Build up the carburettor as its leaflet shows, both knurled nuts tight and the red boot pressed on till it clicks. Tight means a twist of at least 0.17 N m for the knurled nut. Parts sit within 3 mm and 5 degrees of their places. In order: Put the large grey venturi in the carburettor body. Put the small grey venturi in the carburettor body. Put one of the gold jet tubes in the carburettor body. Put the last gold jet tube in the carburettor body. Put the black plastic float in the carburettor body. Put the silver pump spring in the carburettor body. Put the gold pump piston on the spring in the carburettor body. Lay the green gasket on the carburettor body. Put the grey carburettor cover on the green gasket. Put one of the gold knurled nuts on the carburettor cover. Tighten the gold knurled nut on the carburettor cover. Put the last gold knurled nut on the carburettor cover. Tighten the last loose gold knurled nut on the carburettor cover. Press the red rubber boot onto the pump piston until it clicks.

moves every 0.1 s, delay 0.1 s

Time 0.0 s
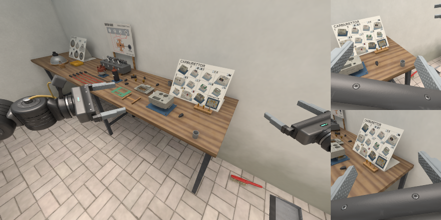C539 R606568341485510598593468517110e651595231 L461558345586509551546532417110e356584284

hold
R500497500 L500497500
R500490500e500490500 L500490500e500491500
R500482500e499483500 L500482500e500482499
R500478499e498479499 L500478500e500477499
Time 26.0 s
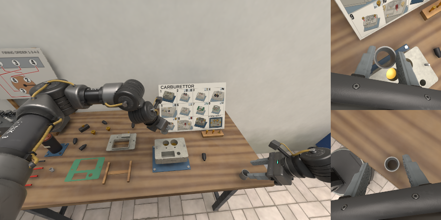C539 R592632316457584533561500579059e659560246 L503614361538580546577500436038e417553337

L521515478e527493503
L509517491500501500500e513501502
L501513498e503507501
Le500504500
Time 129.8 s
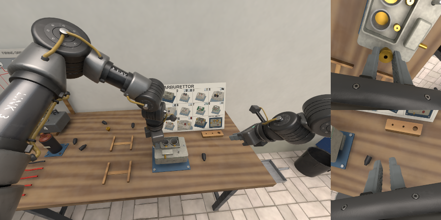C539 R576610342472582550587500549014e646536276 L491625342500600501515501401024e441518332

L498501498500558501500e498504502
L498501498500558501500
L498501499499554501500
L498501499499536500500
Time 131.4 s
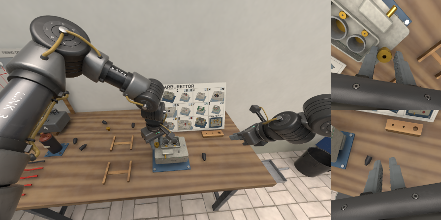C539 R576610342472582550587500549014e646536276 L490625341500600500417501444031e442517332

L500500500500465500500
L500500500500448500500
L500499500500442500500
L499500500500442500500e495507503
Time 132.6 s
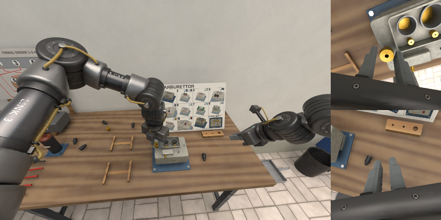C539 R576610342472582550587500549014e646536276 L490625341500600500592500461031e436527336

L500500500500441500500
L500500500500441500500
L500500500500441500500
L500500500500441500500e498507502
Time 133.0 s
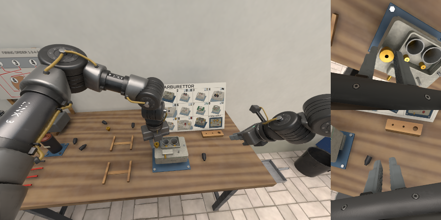C539 R576610342472582550587500549014e646536276 L490625341500600500591500541031e435531337

L500500500500442500500e502496499
L500499500500441500500
L500499499500441500500e500501500
L500500499499441500500e501499500
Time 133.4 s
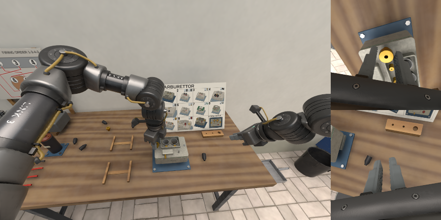C539 R576610342472582550587500549014e646536276 L490625342500600500532500595031e434531337

L500500500499441500500e503496499
L500500500500454500500
L500500500500476500500
hold
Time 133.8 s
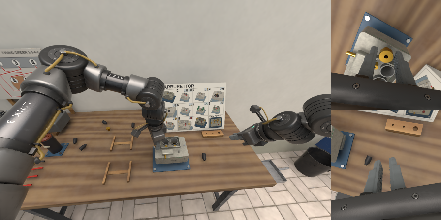C539 R576610342472582550587500549014e646536276 L491625341500600500463500593031e435531337

L499500500500499500500
L499500500500500500470
hold
hold
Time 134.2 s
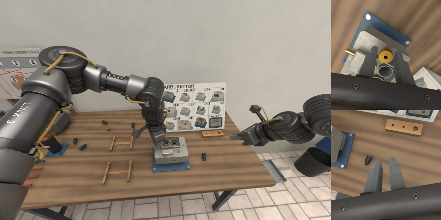C539 R576610342472582550587500549014e646536276 L490625342500600500460500592025e434532337

hold
L500500500500512500500
L500500500500534500500
L501500500500552500500
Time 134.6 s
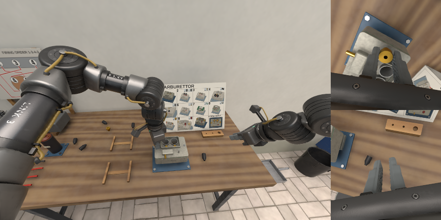C539 R576610342472582550587500549014e646536276 L490625342500600500470500596024e434532337

L501500499500558500500e506488497
L501500499500559500500
L501500499500559500500
L500500498500559500500
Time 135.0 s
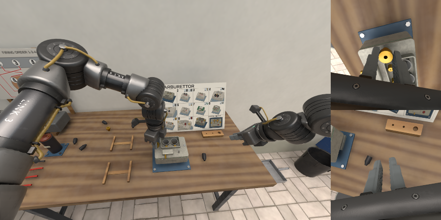C539 R576610342472582550587500549014e646536276 L491625342500600500547500588024e436528336

L500500498500560500500e505489497
L500500498500559500500
L500500498500559500500
L500500498500559500500
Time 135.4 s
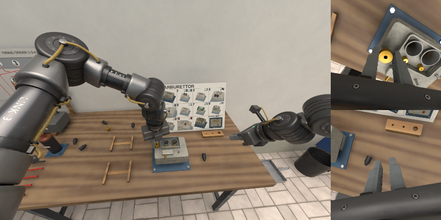C539 R576610342472582550587500549014e646536276 L491625342500600500597500525024e438524335

L499500498500559500500e506489496
L499500498500560500500
L499500498499559500500
L499500498499559501500e506490496
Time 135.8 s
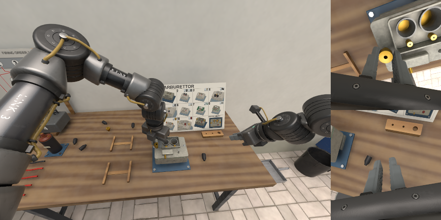C539 R576610342472582550587500549014e646536276 L491625342500600501584500446024e440521333

L498500498500559500500
L498500498500560500500e501498499
L498500498500560501500
L498500499500559501500e501499500
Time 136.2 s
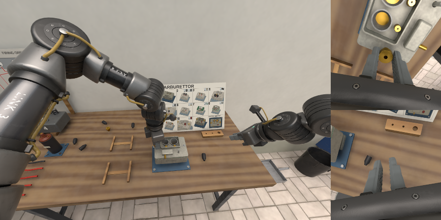C539 R576610342472582550587500549014e646536276 L491625342501600500517500402024e441518332

L498500499500559501500e500500500
L498500499500559501500
L498500499500559501500e499500500
L498500500500547500500e496504502
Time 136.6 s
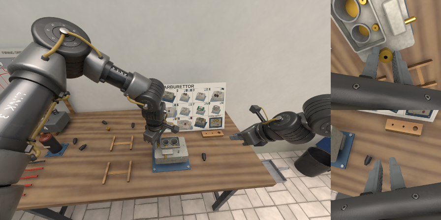C539 R576610342472582550587500549014e646536276 L491625341500600500440500420024e442518332

L498500500500525500500
hold
hold
hold
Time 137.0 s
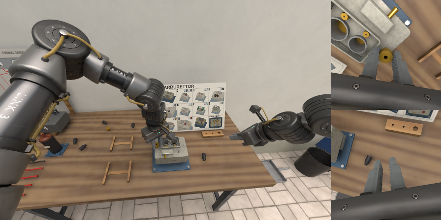C539 R576610342472582550587500549014e646536276 L491625341500600500417500444024e441519333

L498500500500499500514
L498500500500499500506
hold
hold
L500499500500488500500
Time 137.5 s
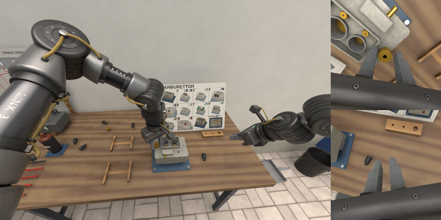C539 R576610342472582550587500549014e646536276 L490625341500600500417500444030e441519333

L501499500500466500500
L500500500500448500500
L500500500500442500500
L499500500500441500500
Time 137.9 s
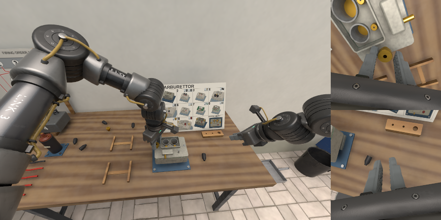C539 R576610342472582550587500549014e646536276 L490625341500600500455500411030e439521334

L500500500500441500500e497509503
L500500500500441500500
L500500500500441500500
L499500500500441501500e497510503
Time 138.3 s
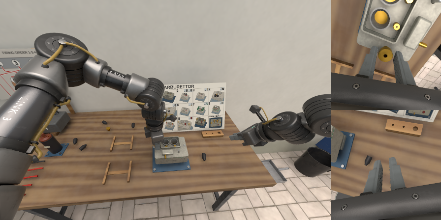C539 R576610342472582550587500549014e646536276 L491625341500600500534500406030e437525335

L500500500500441500500
L500500499500441500500e498507502
L500500499500441500500
L500500500500441500500
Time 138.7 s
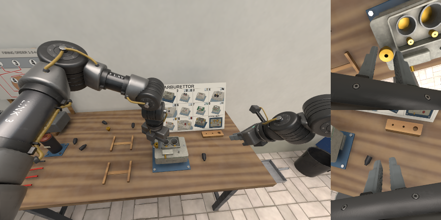C539 R576610342472582550587500549014e646536276 L490625341500600500592500461030e436529336

L500500500500441500500
L500500500500440500500
L500500500500441500500e501500500
L500500500500441500500e503493498
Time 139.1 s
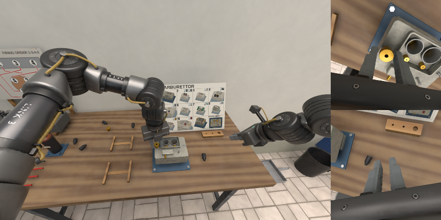C539 R576610342472582550587500549014e646536276 L491625341500600500591500541030e434533337

L500499500500441500500
L500500499500441500500e501501500
L499500500500441500500e501499500
L499500500500441500500
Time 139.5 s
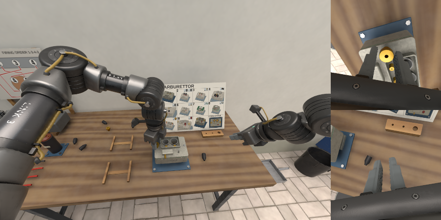C539 R576610342472582550587500549014e646536276 L491625342500600500532500595030e434532337

L500500500499441500500e499504501
L500500500499454500500e501500500
L500500500500475500500
hold
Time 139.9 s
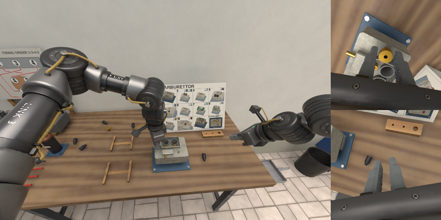C539 R576610342472582550587500549014e646536276 L490625342500600500463500593030e435532337

L500500499500499500500
L500500500500500500470
L500500500
hold
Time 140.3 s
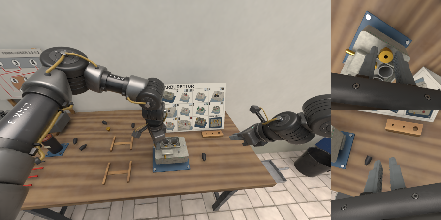C539 R576610342472582550587500549014e646536276 L491625342500600500460500592028e435532337

hold
L500500499500512500500
L500500499500534500500
L500500499500552500500e504489497
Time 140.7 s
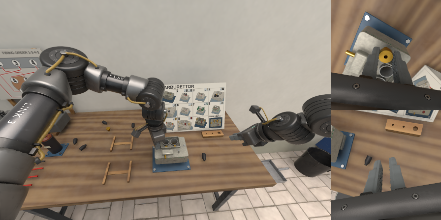C539 R576610342472582550587500549014e646536276 L491625342500600500470500595024e435532337

L500500499500559500500
L500500499500559500500
L500500499500560500500
L500500499500559500500e505490497
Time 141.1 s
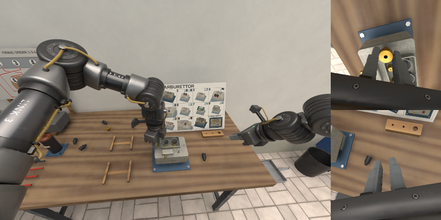C539 R576610342472582550587500549014e646536276 L490625342500600500548500588024e436528336

L500500499500559500500
L500500498500559500500
L500500498500560500500e505490497
L499500498500559500500
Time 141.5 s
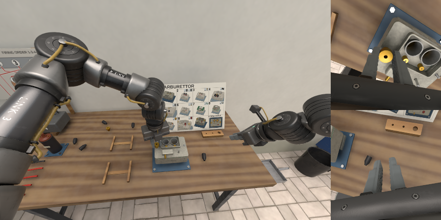C539 R576610342472582550587500549014e646536276 L491625342500600500597500525024e437524335

L499500498500560500500
L499500499500559500500e507489496
L499500499500559500500
L499500499500560501500
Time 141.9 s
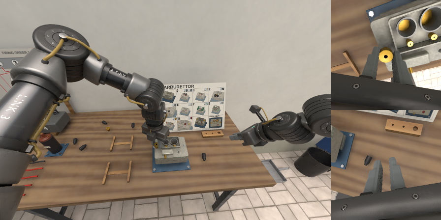C539 R576610342472582550587500549014e646536276 L491625342500600500584500446024e440521334

L499500499500559501500
L499500499500559501500e501499499
L499500499500560500500
L499500499500559500500e498502501
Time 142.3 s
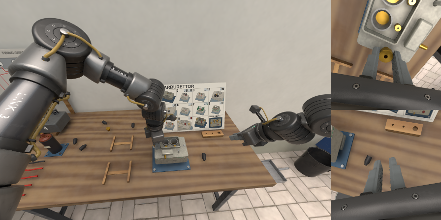C539 R576610342472582550587500549014e646536276 L491625342500600500518500402024e441518332

L499500499500559500500
L499500499500559500500e501498499
L499500499500560501500e499502501
L499500499500547501500
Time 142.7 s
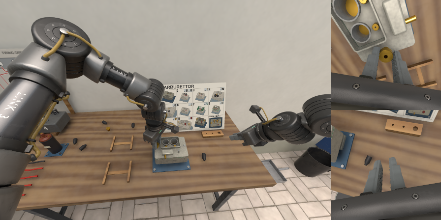C539 R576610342472582550587500549014e646536276 L491625342500600500440500420024e442518332

L499500499500525500500
hold
hold
hold
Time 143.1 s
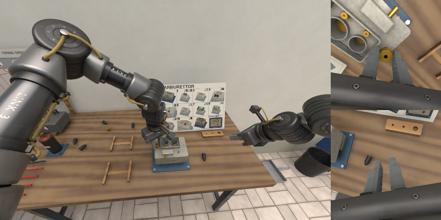C539 R576610342472582550587500549014e646536276 L491626341500600500417500444024e441518333

L499500499500499500515
L499500499500499500507
hold
hold
L500500500500488500500
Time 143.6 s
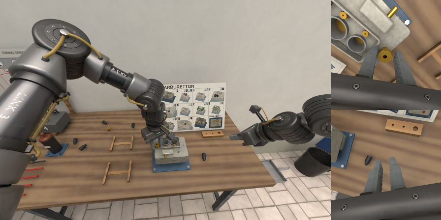C539 R576610342472582550587500549014e646536276 L491626341500600500418500443031e441518333

L500500500500466500500
L500500500500448500500
L499500500500442500500
L499499501500441500500
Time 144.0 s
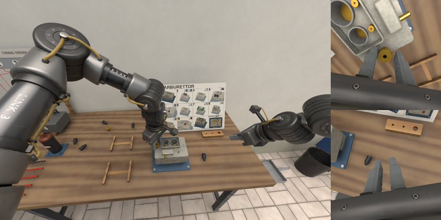C539 R576610342472582550587500549014e646536276 L491626341500600500446500416031e440521334

L500500500500441500500
L501500500500441500500e495509503
L500500500500441500500
L500500500500441500500
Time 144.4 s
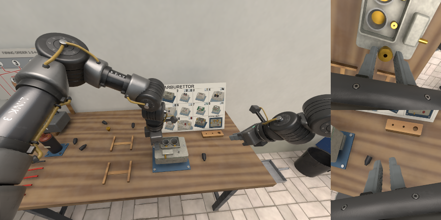C539 R576610342472582550587500549014e646536276 L491625341500600500525500403031e438525335

L500500500500441500500e497507502
L500500499500441500500
L500500500500441500500
L500500499500441500500
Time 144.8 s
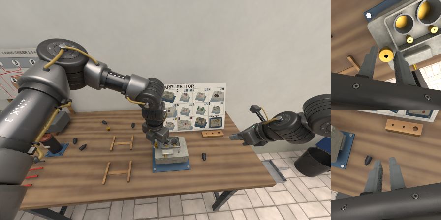C539 R576610342472582550587500549014e646536276 L491625342500600500588500452031e436528336

L499500500500441500500
L499500500500441501500e498508502
L500500500500441501500e502498500
L501500500500440500500e503495499
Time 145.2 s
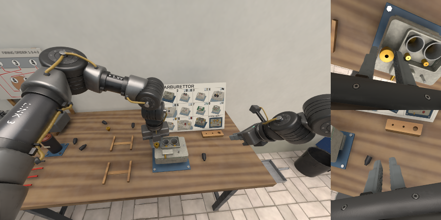C539 R576610342472582550587500549014e646536276 L490625341500600500595500531031e434533337

L501499500500441500500
L500500499500441500500e500501500
L499500500500441500500e502497499
L499500500500440500500
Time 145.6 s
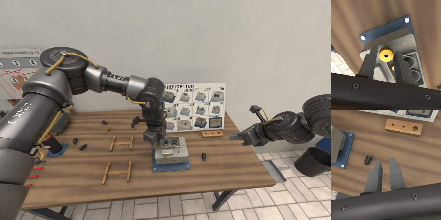C539 R576610342472582550587500549014e646536276 L491625341500600500542500591031e435532337

L500500500500441500500
L500500500500453500500
L500500500500475500500
hold
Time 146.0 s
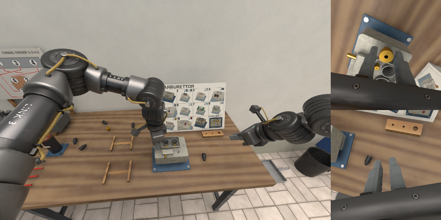C539 R576610342472582550587500549014e646536276 L491625342500600500466500594031e434534337

hold
L500500499500501500470
hold
L500500500500500500500
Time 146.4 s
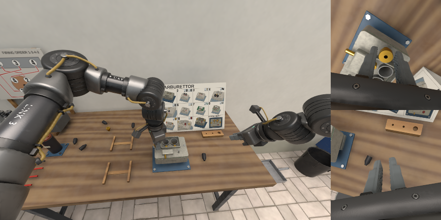C539 R576610342472582550587500549014e646536276 L490625341500600500460500592031e434534337

hold
hold
hold
L500500500500512500500e501495499
L500500500500534500500
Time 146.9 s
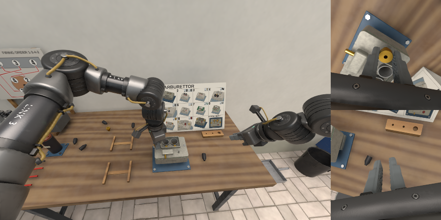C539 R576610342472582550587500549014e646536276 L490625342500600500461500592024e434534337

L500500499500552500500
L500500499500558500500e503491498
L500500499500559500500
L500500499500559500500
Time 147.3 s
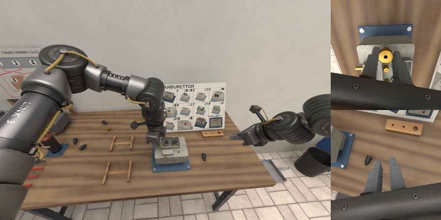C539 R576610342472582550587500549014e646536276 L490625342500600500529500596024e435531337

L500500499500559500500e505489497
L500500498500559500500
L500500498500560500500
L500500498500560500500
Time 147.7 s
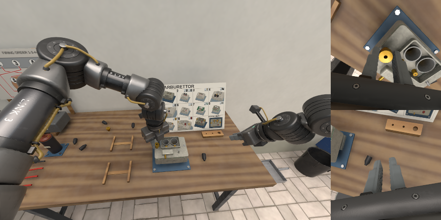C539 R576610342472582550587500549014e646536276 L491625342500600500590500544024e437527336

L500500498500560500500e506489496
L499500498500559500500
L499500498500559501500
L499500498500559501500
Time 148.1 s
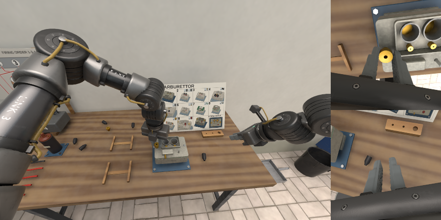C539 R576610342472582550587500549014e646536276 L491625342501600501593500464024e438523334

L499500498499559501500e508489496
L498500498499559501500
L498500498500559501500
L498500498500559500500e501497499
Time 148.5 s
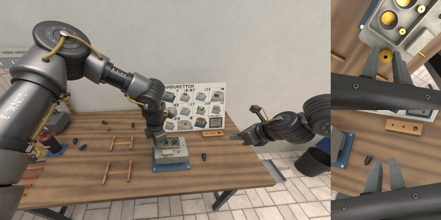C539 R576610342472582550587500549014e646536276 L491625342500600500538500407024e441519333

L498500499500560500500
L498500499500560500500
L498500499500559501500e499502501
L498500499500559501500
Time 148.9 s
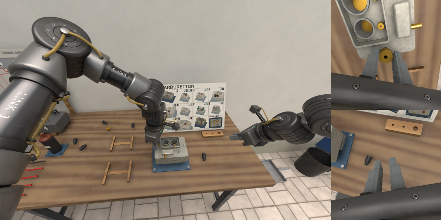C539 R576610342472582550587500549014e646536276 L491626342501600500457500410024e442518332

L498500500500546500500
L498500500500525500500
hold
hold
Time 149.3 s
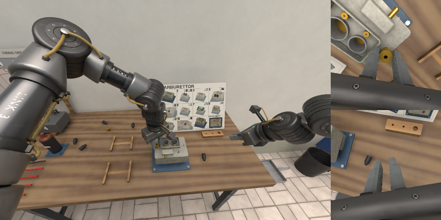C539 R576610342472582550587500549014e646536276 L491626342500600500417500444024e442518332

hold
L498500500500499500514
L498500500500499500506
hold
hold
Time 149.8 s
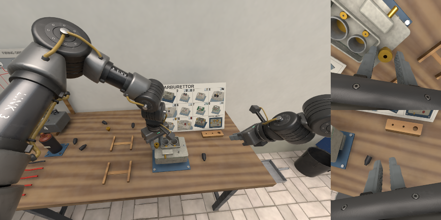C539 R576610342472582550587500549014e646536276 L490626341500600500418500443033e442518332

L500500500500488500500
L501500500500466500500
L500500500500448500500
L500500500500441500500
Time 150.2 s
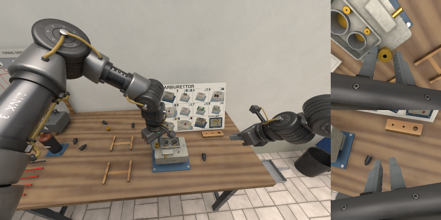C539 R576610342472582550587500549014e646536276 L490626341500600500430500429030e441519333

L499500500500441500500
L500500500500441500500e496509503
L500500500500441500500
L501499500500441500500
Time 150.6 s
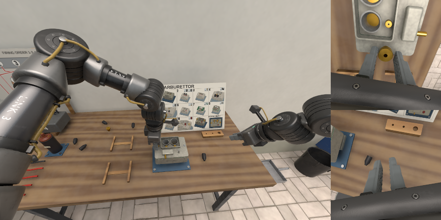C539 R576610342472582550587500549014e646536276 L490626341500600500505500400030e438523334

L500500500500441500500e496509503
L499500500500441500500
L499500500500441500500
L500500499500441500500
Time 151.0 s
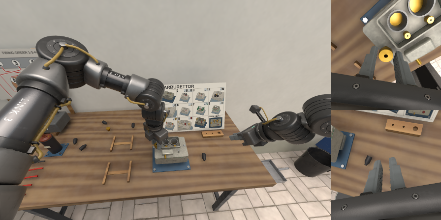C539 R576610342472582550587500549014e646536276 L491626342500600500576500435030e437527336

L500500499500441500500e499509502
L500500500500441500500
L500500500500441500500
L500500500500441500500e498508502
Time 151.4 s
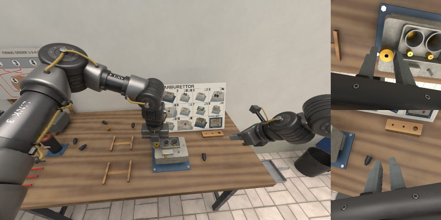C539 R576610342472582550587500549014e646536276 L490626341500600500599500511030e435531337

L500500500499441500500e501501500
L500500500500441500500e502496499
L500500499500441500500
L500500499500442500500e499504501
